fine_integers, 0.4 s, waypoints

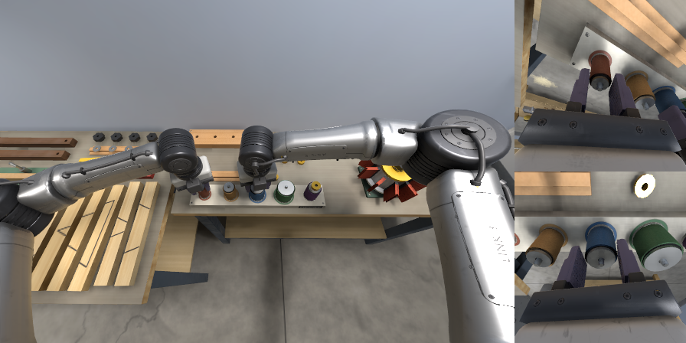R 464 1 953, 0 0 -100, 18 -98 0, 45. L 457 169 952, 0 0 -100, 34 -94 0, 30. Base. Head 0 61. Camera 226 0 1451, 49 0 -87, 0 -100 0
46415,54,95273,31258,2900,18,4548,45712,16867,95226,-30902,-5415,15,3046,0,0,0,-4,10606

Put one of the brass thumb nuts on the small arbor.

46547,-632,96873,31262,2834,17,5048,45704,16870,95342,-30908,-5417,5,3046,0,-9,0,-1,10605
